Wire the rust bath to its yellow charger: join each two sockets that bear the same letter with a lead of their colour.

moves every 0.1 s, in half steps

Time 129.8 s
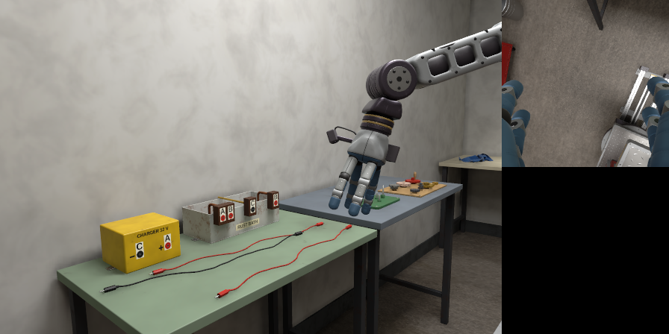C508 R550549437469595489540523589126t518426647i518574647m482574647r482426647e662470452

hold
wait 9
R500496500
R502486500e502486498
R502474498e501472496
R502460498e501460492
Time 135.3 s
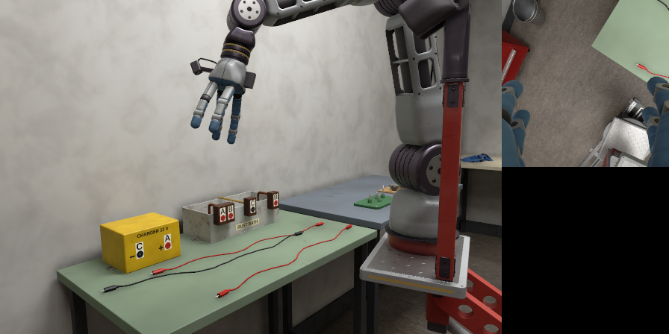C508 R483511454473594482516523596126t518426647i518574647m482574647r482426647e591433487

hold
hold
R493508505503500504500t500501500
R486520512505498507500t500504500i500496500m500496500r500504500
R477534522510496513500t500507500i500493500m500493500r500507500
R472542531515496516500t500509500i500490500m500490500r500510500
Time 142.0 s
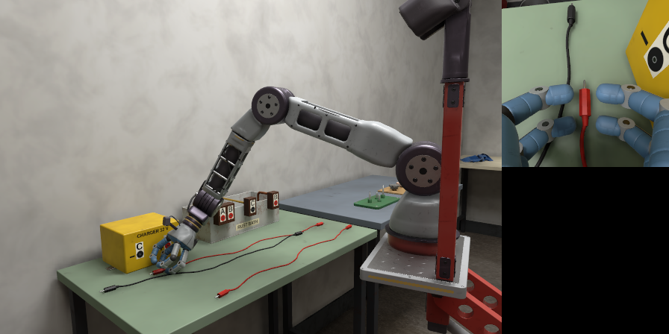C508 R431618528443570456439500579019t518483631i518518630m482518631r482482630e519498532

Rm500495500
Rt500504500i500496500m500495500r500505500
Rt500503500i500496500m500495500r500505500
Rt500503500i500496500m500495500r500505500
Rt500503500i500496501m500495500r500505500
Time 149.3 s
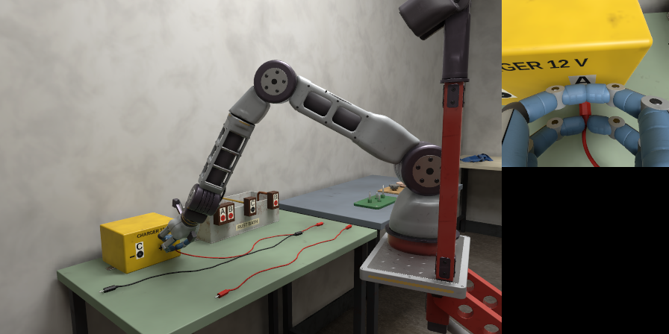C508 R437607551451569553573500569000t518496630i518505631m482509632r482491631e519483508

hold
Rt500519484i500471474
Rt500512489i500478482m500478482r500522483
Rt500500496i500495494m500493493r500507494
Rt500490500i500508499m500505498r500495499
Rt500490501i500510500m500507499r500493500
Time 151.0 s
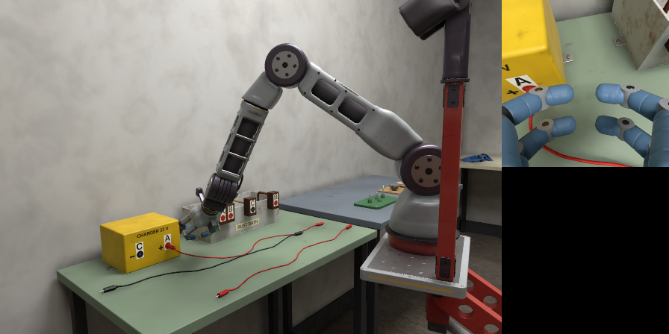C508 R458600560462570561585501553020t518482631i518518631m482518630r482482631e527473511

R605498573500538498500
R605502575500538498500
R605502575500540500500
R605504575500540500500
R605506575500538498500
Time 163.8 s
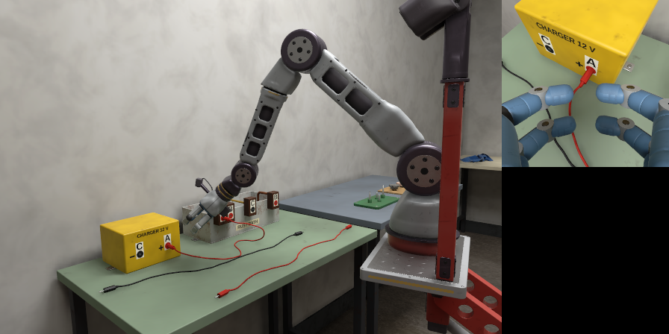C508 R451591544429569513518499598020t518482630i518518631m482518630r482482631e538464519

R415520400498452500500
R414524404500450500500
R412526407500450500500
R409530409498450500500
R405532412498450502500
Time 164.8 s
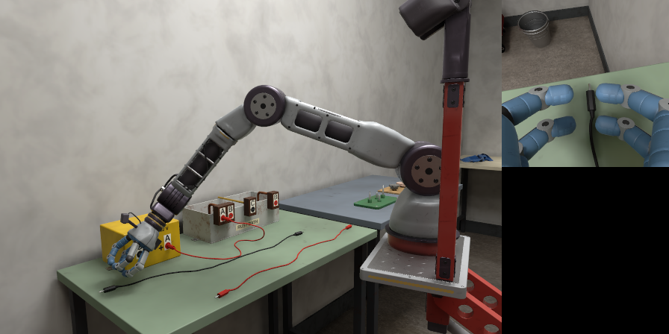C508 R407608501442569457440500580020t518482630i518518631m482518630r482482631e512500513

R481536497500494502500
R492520499
hold
hold
hold
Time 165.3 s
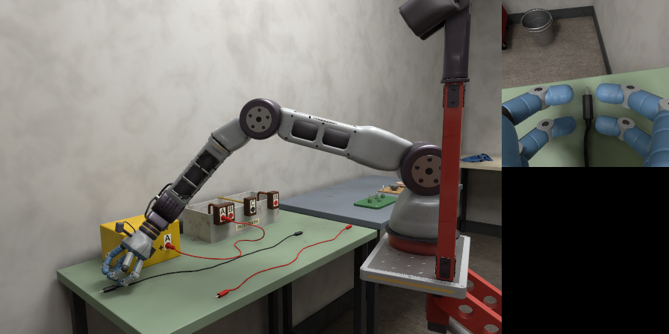C508 R405613501443569455438500579020t518482630i518518631m482518630r482482631e510506513

R499510504500498500500
R497518507500496500500
R499522504
R500514500
R500508500
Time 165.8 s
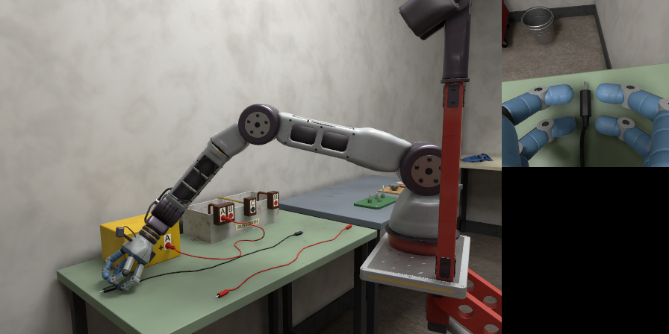C508 R404617501444569454437500578020t518482630i518518631m482518630r482482631e509510514

hold
hold
Rt500502500i500498500m500498500r500502500
Rt500505500i500495500m500495500r500505500
Ri500495500r500505500
Rt500504500i500495500m500495500r500505500
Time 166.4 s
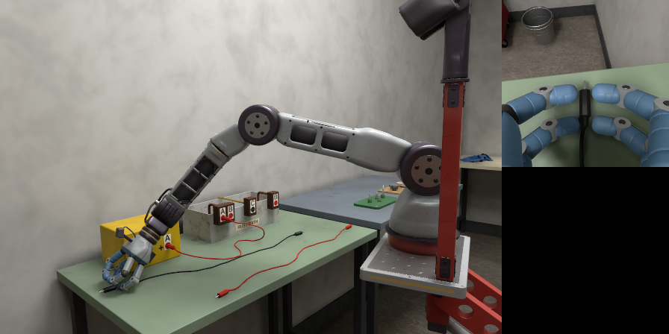C508 R404617502443569454437500578011t518486630i518514631m482514630r482486631e509510514

Rt500503501i500495500m500495500r500505500
Rt500503500i500495500m500495500r500505500
Rt500503500i500495500m500495500r500505500
Rt500504500i500495500m500495500r500505500
Rt500504500i500495500m500500499r500501500
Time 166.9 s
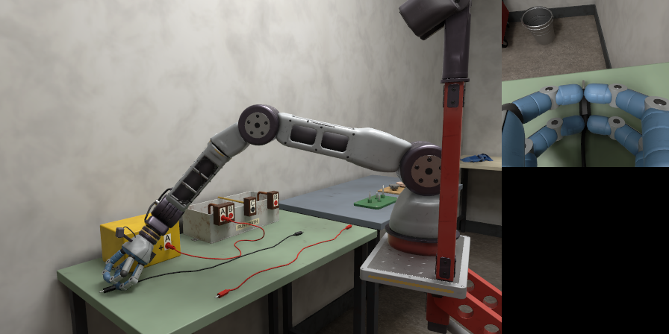C508 R404617502443569454437500578000t518492631i518507631m482509632r482491632e509510514

Rt500504500i500495500m500500499
Rt500504500i500494499
Rt500505500
Rt500506499
Rt500506498
Rt500504496i500492495m500495497r500506497
Rt500510492i500482488m500486492r500515491
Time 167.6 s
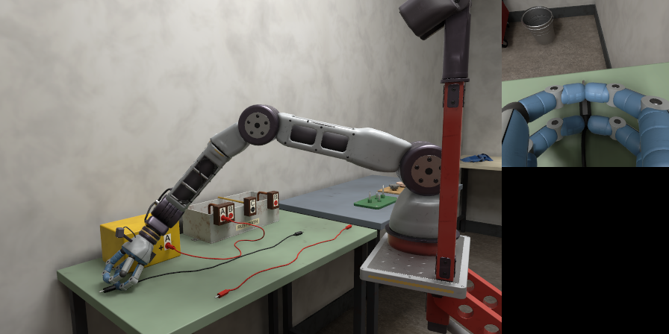C508 R404617501443569454437500578000t518494633i518506633m482510631r482491631e509510514

Rt500517486i500474478m500477483r500524482
R500498500t500521482i500469471m500471476r500529475
R506484501498504500500
R513470504498512500500
R522468511498530500500
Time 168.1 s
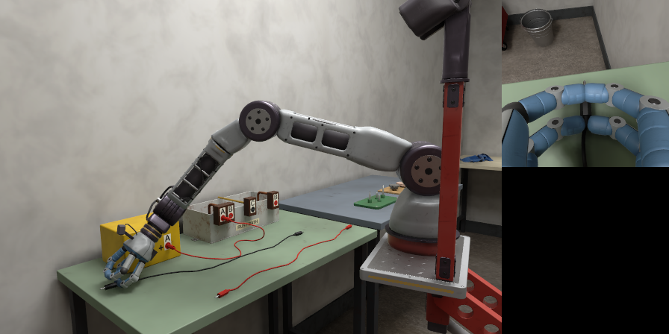C508 R406614502442568456440500580000t518496631i518505632m482510631r482492631e510506514

R531476515498544502500
R535484517498548502500
R531490519498546502500
R527494520498544502500
R525494518499544504500
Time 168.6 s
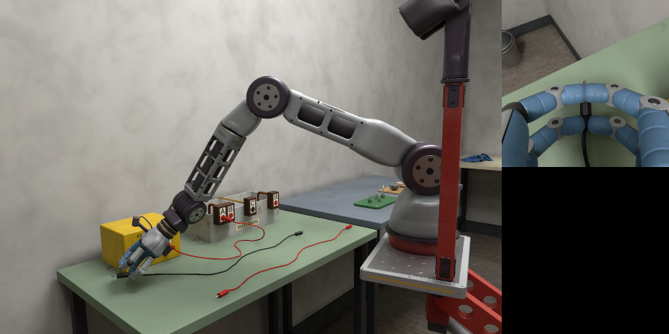C508 R413610507428566481476501597000t518496631i518505632m482510631r482492631e514492508

R525494518501544504500i500470472
R523494521500544502500
R524492523500544500500
R522492525500548500500
R522490525500550498500
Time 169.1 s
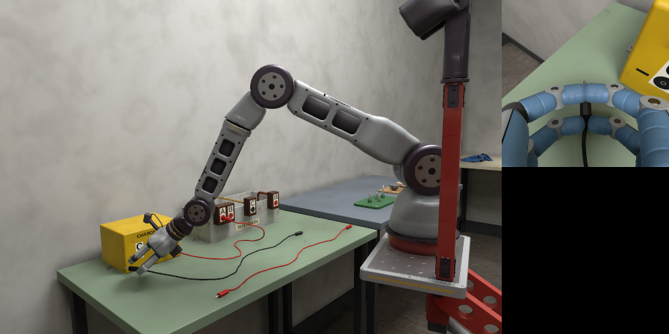C508 R419608514425565511515500599000t518496631i518505632m482510631r482492631e516486501

R522492525497552496500
R520492525497552496500
R519492527497552496500
R515492528497552496500
R507494529497548496500
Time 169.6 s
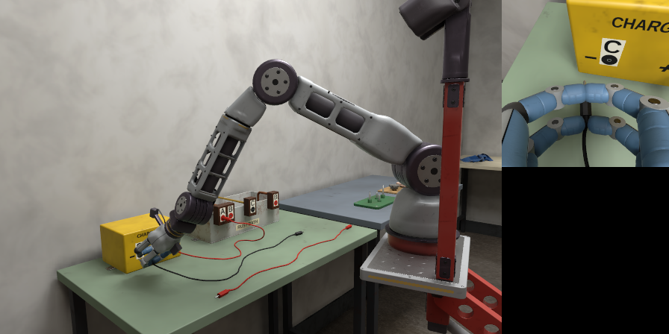C508 R425606522440568541557501582000t518496631i518505632m482510631r482492631e517485494

R498498529500540498500
R491502530500526498500
R484504527500516498500
R487502518
hold
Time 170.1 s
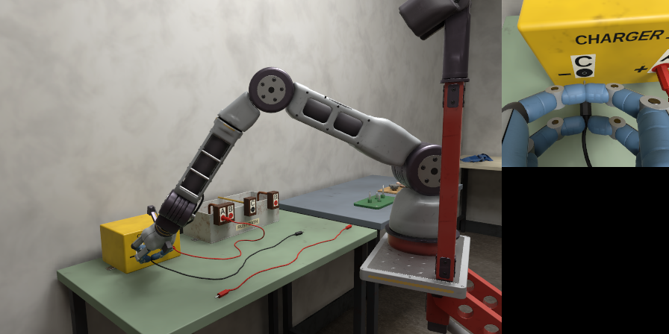C508 R423606529451569553573500568000t518496631i518505632m482510631r482492631e514489493

hold
hold
hold
R498500502500498502500
R497500505
R497500507500496500500
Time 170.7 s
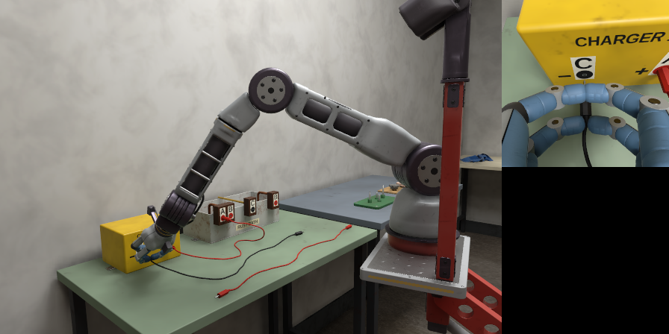C508 R423606529450569553573500568000t518496631i518505632m482510631r482492631e514489494

R495500507
R495500507
R493500507
R491500509
R491500509
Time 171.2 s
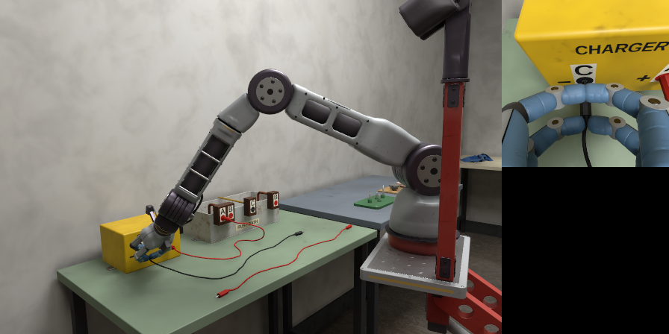C508 R421607531450569552572500569000t518496631i518505632m482510631r482492631e514490495

R491500509
R491498509
R490500512
R489500510
R488500512
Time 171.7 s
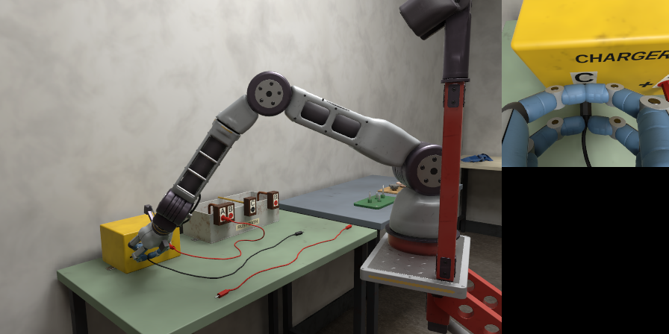C508 R420607532450569552572500570000t518496631i518505632m482510630r482491631e513491496

R486498514
R484498517
R486500516
R484500517
R500502500500500500500
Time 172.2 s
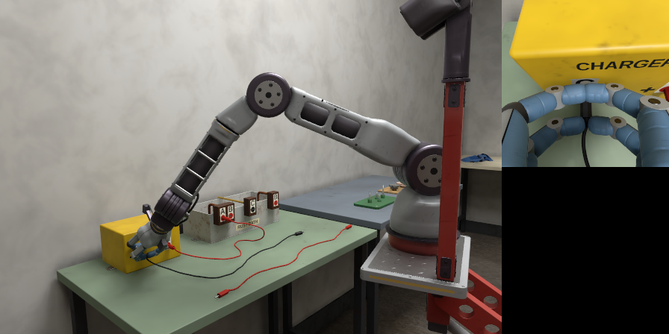C508 R418607533450570551572500570000t518496631i518505632m482510630r482492630e513492497

R500500500502500502500r500529477
Rt500519483
Rt500518483i500471472
hold
Rt500517483i500473473r500529475
Rt500516484i500474474m500472477r500528476
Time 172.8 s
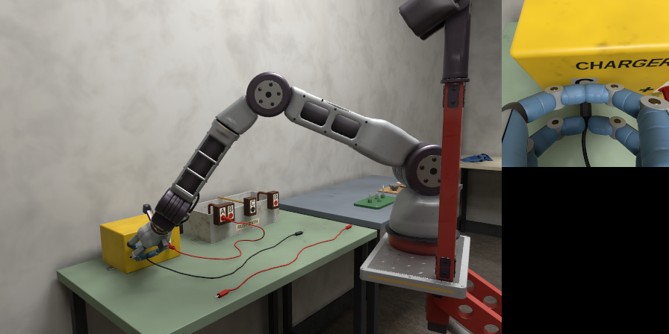C508 R419606533450569552572500570000t518495630i518504631m482510631r482492631e513491497

R502502502500500502500t500512488i500479481m500476483r500524482
R506502497t500508492i500485487m500481488r500519487
R506502497t500504495i500491492m500486492r500514492
Rt500499499i500498498m500493496r500508496
R504502497t500497501i500501500m500496498r500505498
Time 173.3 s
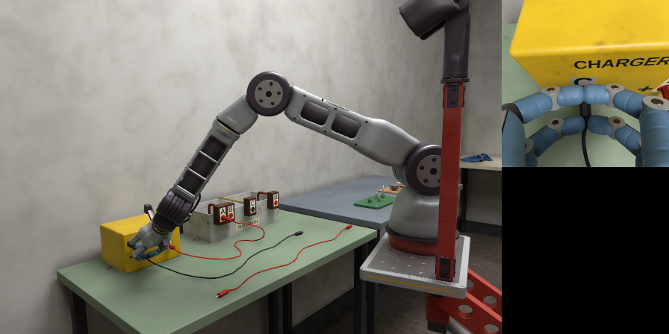C508 R419606533449569552572500570000t518492628i518504629m482509631r482492632e513491497

Ri500501500
Rt500499500r500505497
Ri500501500m500497498r500503498
Rt500496501i500506501m500501499r500498499
Rt500492501i500511501m500505499r500494499
Ri500511501m500506500r500493499
